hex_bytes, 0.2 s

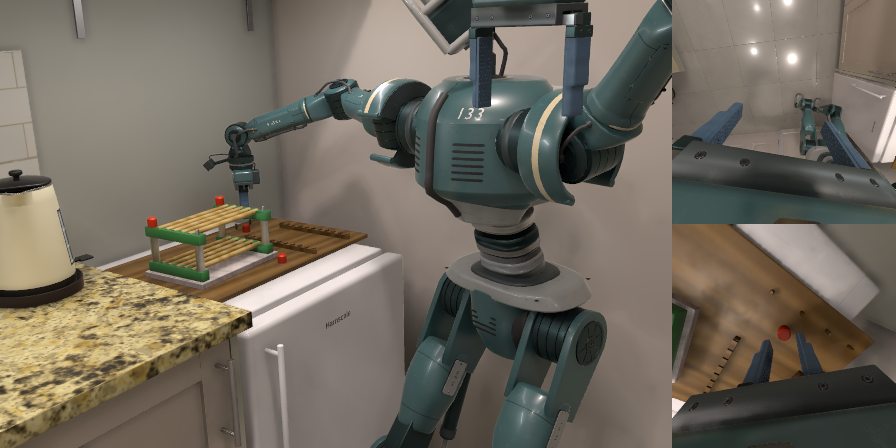R -262 470 1832, 0 100 0, -19 0 98, 33. L 191 81 741, 0 100 0, -56 0 83, 110. Base. Camera 535, -1 27 96, 100 4 0

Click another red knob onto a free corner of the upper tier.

7F4811839800800800B2E800800800800800800000800800800
